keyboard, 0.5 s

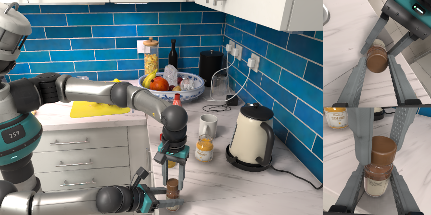R 43 610 576, 80 41 44, 49 -2 -87, 42. L 35 551 571, 0 100 0, -92 0 39, 38. Camera 1562, 0 45 89, 100 0 0

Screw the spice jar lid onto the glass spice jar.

R> x9 L> s1 e46 x38
